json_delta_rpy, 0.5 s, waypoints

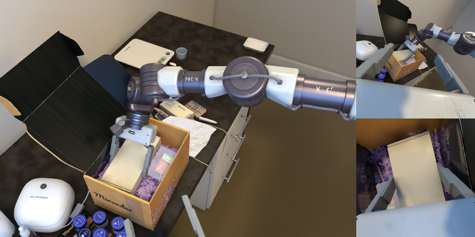R 672 -5 102, -6 57 -82, 99 11 0, 93. L 461 163 325, 72 -69 -7, -66 -72 21, 104. Camera 308 371 890, 31 -58 -75, -88 -48 0

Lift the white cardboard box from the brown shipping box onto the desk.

{"right": {"position": {"x": -11.5, "y": -1.6, "z": 109.9}, "rotation": {"roll": 0.1, "pitch": -0.1, "yaw": 0.0}, "grip": 0.85}, "left": {"position": {"x": -0.3, "y": 0.0, "z": 0.1}, "rotation": {"roll": 0.0, "pitch": -0.1, "yaw": 0.0}}}
